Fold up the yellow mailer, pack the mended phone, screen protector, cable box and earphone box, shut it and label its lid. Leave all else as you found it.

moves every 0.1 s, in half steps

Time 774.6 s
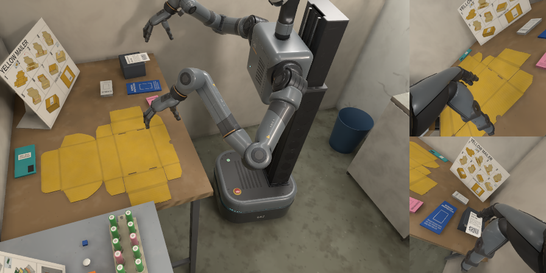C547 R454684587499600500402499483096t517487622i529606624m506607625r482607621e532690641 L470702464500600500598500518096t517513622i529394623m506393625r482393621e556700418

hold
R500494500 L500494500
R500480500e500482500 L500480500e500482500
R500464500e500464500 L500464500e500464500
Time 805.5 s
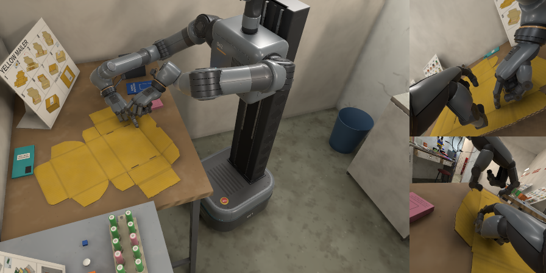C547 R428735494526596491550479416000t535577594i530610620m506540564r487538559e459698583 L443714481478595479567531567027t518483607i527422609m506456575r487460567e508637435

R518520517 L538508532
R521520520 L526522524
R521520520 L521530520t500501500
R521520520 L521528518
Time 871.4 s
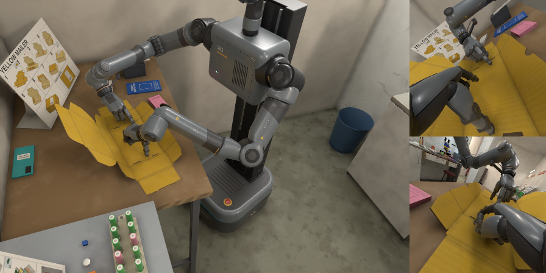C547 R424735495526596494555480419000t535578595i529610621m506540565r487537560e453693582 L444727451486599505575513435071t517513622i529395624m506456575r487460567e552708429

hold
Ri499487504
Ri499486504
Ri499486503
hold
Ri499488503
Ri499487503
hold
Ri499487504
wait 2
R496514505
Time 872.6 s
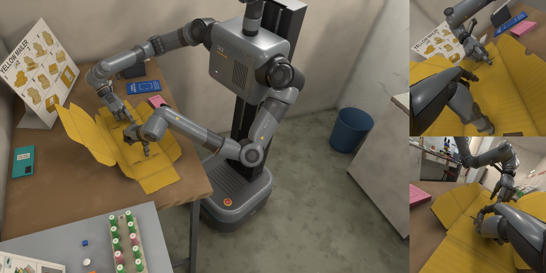C547 R424735495526596494556480419000t535578595i530610620m506540565r487537560e453693582 L444727451486599505575513435071t517513622i529395624m506456575r487460567e552708429

hold
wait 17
R496518505497500509500 L500496500500498500500
R496522507489498515500 L501492503500496500500
R494522506491494514500 L505494504502492501500
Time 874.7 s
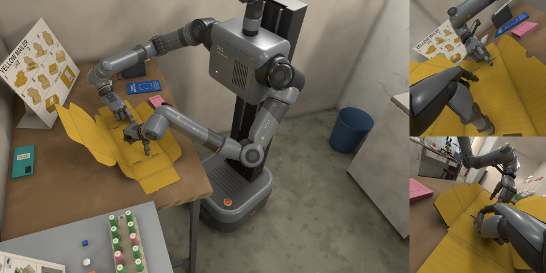C547 R424735495521597486558476422000t535578595i530611620m506540565r487537560e454693584 L445725452486599504576514437071t517513622i529395624m506456575r487460567e552708429

R490520503499490510500 L507500504502490501500
R491518501504488508500i498484505 L507502504500488500500
R491518501504488506500 L506498506500490500500t500492502i500502501
Ri498483506 L504482506i500505501
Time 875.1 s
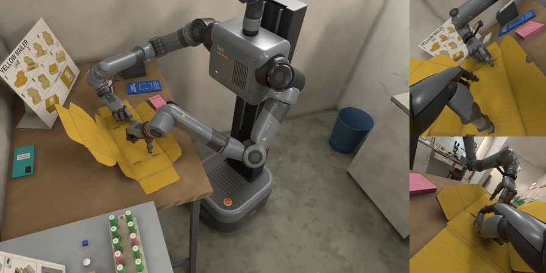C547 R423736494521597485564475427000t535578595i530613620m506540565r487537560e453694582 L447725453485599504581514443066t517509623i529397624m506456575r487460567e555710430

R494516504507498504500i498482506 L500468500499500497500
R496516505509500505500 L491484490492510491500i499505500
R496510505509502503500i498483505 L483512482490520486500t500494501i500504501m500500499r500500499
R494478506509504503500 L486532485493516489500t500499500i500502500m500499500r500501500
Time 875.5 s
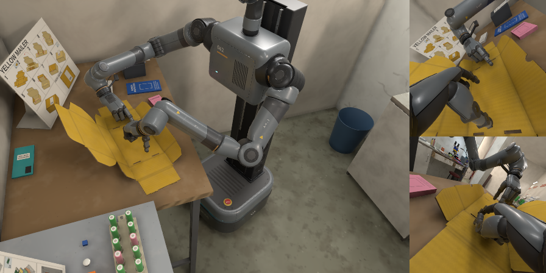C547 R423735494521597487564476427000t535578595i530612620m506540565r487537560e453694581 L446722451491600500577507437058t517504624i528403625m506456575r487460567e550706428

R488444511508506503500i498482505 L492540493m500500501r500501500
R466440526502512501500i499485503 L498528499t499502500m500500501r500500501
R443458544499516497500i500505499 Lr500499500
R427478553499518496500i501514496e493474515
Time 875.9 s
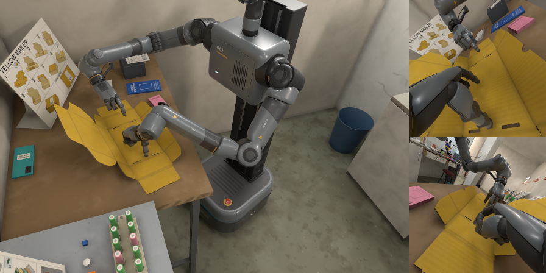C547 R414724501521597486555476420000t535578595i528598625m506540565r487537560e451689585 L445728450493600500575505435058t517505624i528403625m506456575r487460567e550706428

R421488551497520497500i502515496
R419492546496520499500
R421496534496520499500
R423508503496522499500i500501499
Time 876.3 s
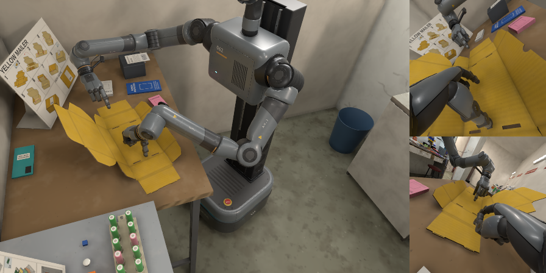C547 R396723510521596480542473413000t535578595i529609621m506540565r487537560e449686584 L445728450492600499575505435058t517504624i528403625m506456575r487459567e550706428

R426522470496522499500
R427528454496520501500
R437530449496516501500
R477540444497512501500
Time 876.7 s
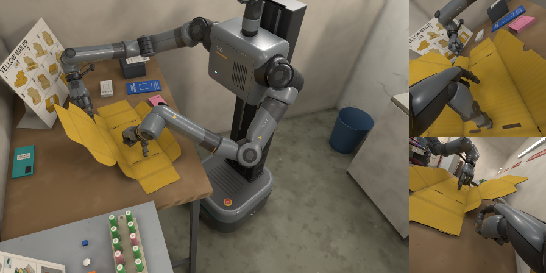C547 R382729500519595474529469410000t535578595i529610620m506540565r487537560e443686569 L445728450493600499576505435058t517504624i528403625m506456575r487459567e550706428

R517546443
R523530463501504504500
R511510487
hold
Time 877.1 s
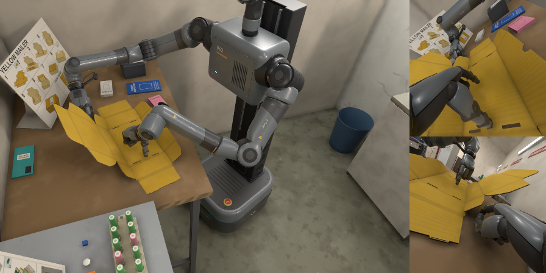C547 R385734494517595474528470409000t535578595i529610620m506540565r487537560e445690567 L445728450493600499576505435058t517504624i528403625m506456575r487459567e550706428

hold
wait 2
L502498501
R501500498 L504498501
hold
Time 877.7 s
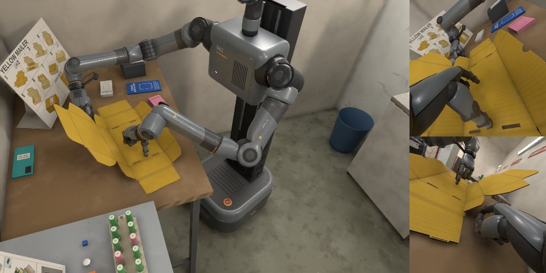C547 R385734494517595473528470409000t535578595i529610620m506540565r487537560e445690567 L445728450493600499575505435058t517504624i528403625m506456575r487459567e550706428

hold
hold
L491504497501512492500
L480510497502522488500
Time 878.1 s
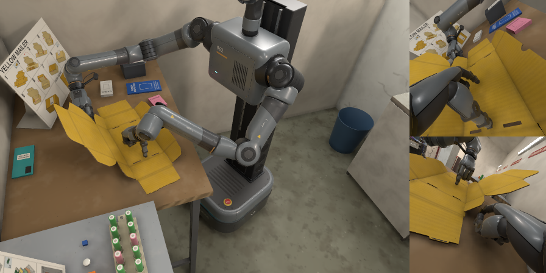C547 R385734493516595473528470409000t535578595i529610620m506540565r487537560e445690567 L444728450496600500572503430058t517504624i528403625m506456575r487459567e548705428

L483520501503516491500
L496526501
L504522499
L510522497500496500500t500497500
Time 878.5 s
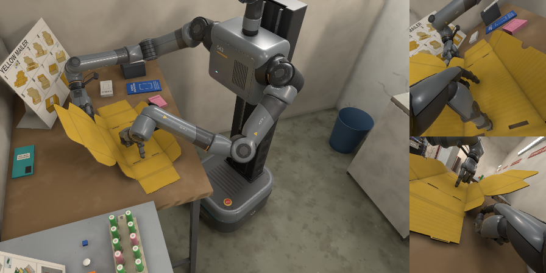C547 R385734494516595473528470409000t535578595i529610620m506540565r487537560e445690567 L442730451499600501569501427061t515506623i528403625m506456575r487459567e543702428

L511520498502492501500
R499502497 L515520499502490501500t503497500
L519520500502490501500
L518520502503490499500t507498501
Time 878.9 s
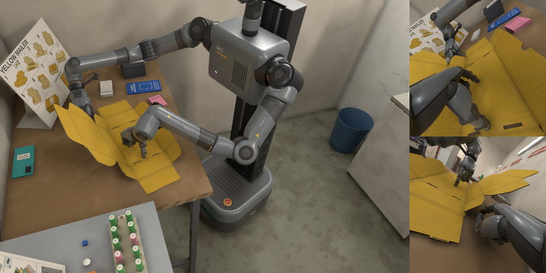C547 R385734493517595473528470409000t535578595i529610620m506540565r487537560e445690567 L444730451499600500573501432060t512505623i528401624m506456575r487459567e546704428

Lt508498501i500503501
L504520499504500501500t508498501i500504501
Lt508498501i499505501
Lt508497502
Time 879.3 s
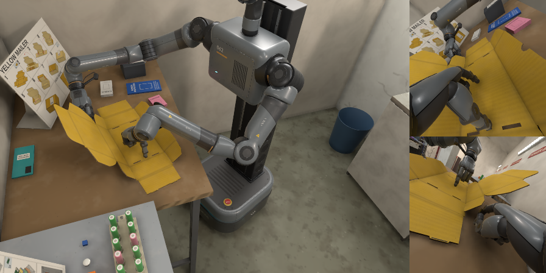C547 R385734493517595473528470409000t535578595i529610620m506540565r487537560e445690567 L444730451498600500573501432061t515506623i528402625m506456575r487459567e547704428

Lt508496502
R498500499 Li500504501
R500500500501498498500 Li499505501
R504498501501496496500 L501522498503502499500t508495501
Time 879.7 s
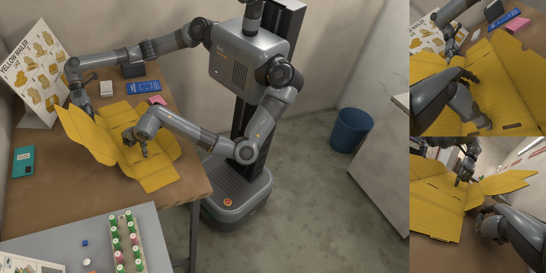C547 R385734494518595474528470409000t535578595i529610620m506540565r487537560e445690567 L444730451499600500573501431060t516506623i528402625m506456575r487459567e547704428

R509498503504494495500 L497522497503506499500t506497501i500504501
R509500505506494494500 L493520496502508501500t501493501i500506501m500500498r500500499
R510498508506494494500 L491520495502506501500t498491501i499507501m500500497r500500497
R518488515503496499500 Lm500500497
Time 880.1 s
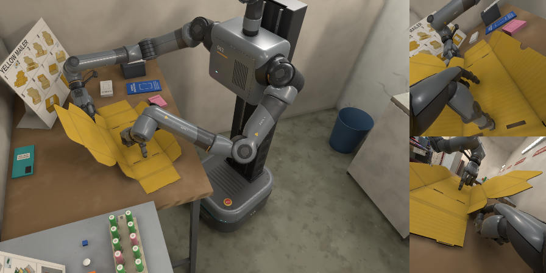C547 R389733495522595478531472409000t535578595i529610620m506540565r487537560e444689566 L443730451499600501569502427061t521508623i528404625m506456573r487459565e544702428

R527480520499498504500e517500556 L496520494500500500500m500500497r500500497
R534476518493500508500e525502570 Lt497491502i500504501m500500497r500500497
R540476512490500509500 Lt497493501i500503500m500500497r500500497
R546478503490504511500 Lt497494501i500502500
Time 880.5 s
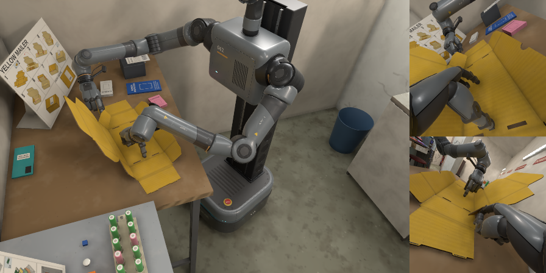C547 R397727499515595473533470411000t535578595i529609621m506540565r487537560e449690580 L443730451499600502568502427061t520508623i528405625m506456569r487459561e544702428

R548480495489512513500 Li500501500r500499500
R551486486490522511500 Lt497494501m500500501r500500502
R552490478490528511500i500501500 Lt497495501m500500502
R542494476495526509500 Li500500501r500500502
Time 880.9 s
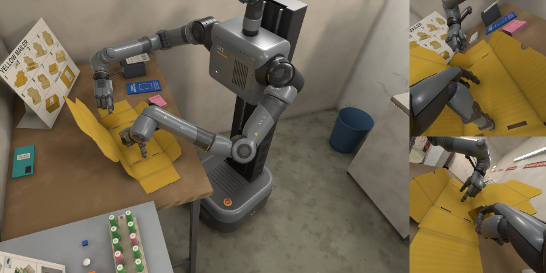C547 R406724496502594466522467408000t535578595i529608621m506540565r487537560e460691595 L443730451499600502568502427061t520508623i528405625m506456570r487459562e544702428

R530498479500522506500 L498520493m500500502r500500502
R522500480503520505500i500502500 Lt497496501i500499500m500500502
R521502482503520505500i500502500 Lt497493501i500502500
R520502479503520505500i500502499 Lt497489502i500506500m500500498r500500498
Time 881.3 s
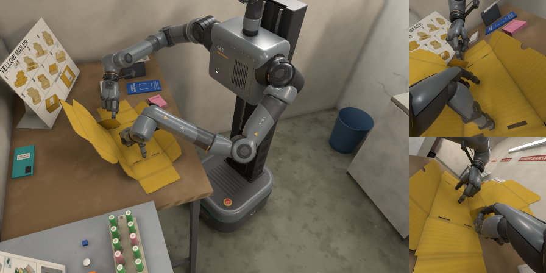C547 R413723492491594468507468405000t535578595i529610621m506540565r487537560e465690601 L443730451499600502569502427061t520507623i528405626m506456572r487459564e544702428

R514504477505520504500i500503499 Lt497488502i499507501m500500497r500500497
R512506477505520504500 Lt497489502i499506501m500500497
R512506477504520506500 Lt497491502i500505501m500500497r500500497
R514510471504526506500i500502499 Lt497492501m500500497
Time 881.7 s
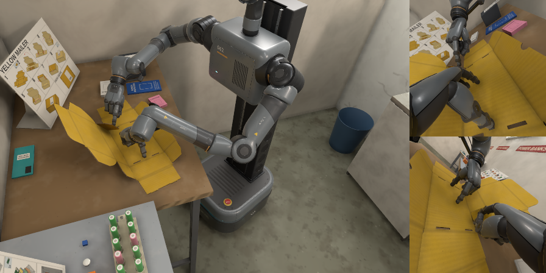C547 R416724488483595473492472404000t535578595i530612620m506540565r487537560e466690602 L443730451499600501569502427060t520507624i528404626m506456568r487459560e544702428

R512512464506532506500 Lt497491501r500499498
R510514463508532507500 Lt498490501i500506500m500500498
R505514468507528504500 Li500506501r500499499
R500510481505518504500 Lt498491502i500505501
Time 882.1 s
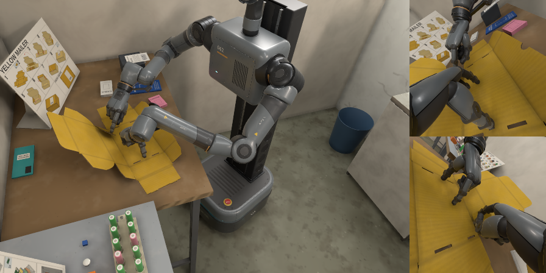C547 R419726481474595482473475407000t535578595i530613620m506540565r487537560e469702595 L443730451499600501569502427060t520507623i528404625m506456566r487458559e544702428

Ri500499500 Lt497493501i500503500
Lt497494501i500502500m500500502r500500501
Ri500498500 Li500503500r500501502
Ri500497501 Lt497494501i500502501m500500503r500501503
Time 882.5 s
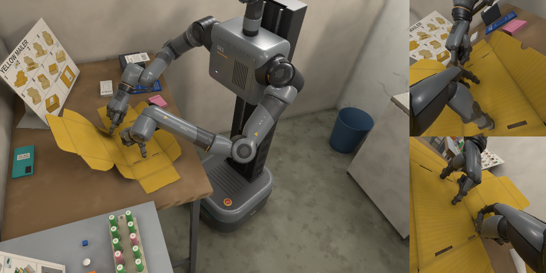C547 R418726481473595483472475407000t535578595i530612620m506540565r487537560e470703593 L443730451499600501569501427060t520507623i528404625m506456568r487459560e544702428

Ri500496501 Lt497495501i500501501m500500503
R494504498 Lt497496501i500501500r500500502
R492508497 Lm500500502r500500502
Ri500498500 Lt497493501i500503500
